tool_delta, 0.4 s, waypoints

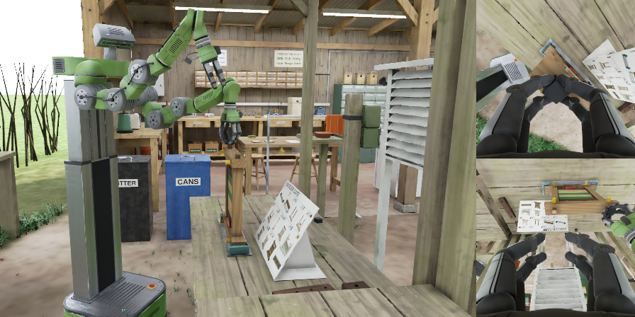R -77 -24 1523, 36 93 7, -15 -2 99, 31, tips 18 -24 147, 18 23 147, -18 24 146, -18 -24 147. L -36 241 1797, 0 100 0, 77 0 -63, 3, tips 19 10 145, 18 -10 145, -18 -10 145, -18 12 145. Base. Camera 1364, 0 18 98, 100 -1 0

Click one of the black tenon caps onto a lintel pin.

R500500500500500500501t500500500i500500500m500500500r500500500 L500500503500500500497t497471482i503545462m503545462r503454463 B500500500
